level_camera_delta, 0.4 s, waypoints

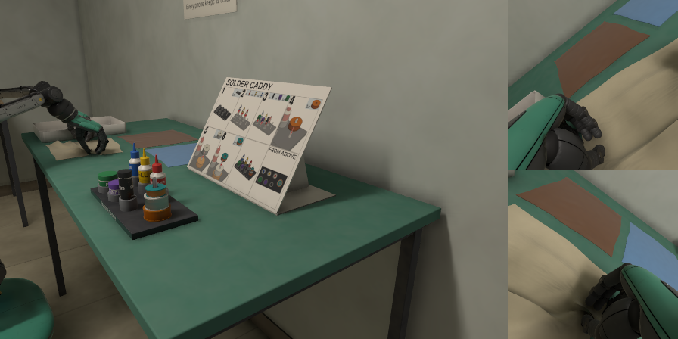R -557 319 1211, -4 100 8, 82 -2 57, 13, tips 15 35 123, 21 63 125, 4 64 125, -12 60 121, -28 62 109. L -663 319 1374, 9 99 -5, -86 5 -51, 11, tips 16 -36 123, 21 -59 124, 4 -65 125, -13 -61 122, -28 -63 109. Base. Camera 334, 0 30 95, 100 0 0

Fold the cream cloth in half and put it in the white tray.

R500501500500500500502t500497501i500501501m500499500r500499500l501499500 L500500500500500500509t499507501i500494501m500500501r500496500l500496500 B500500500
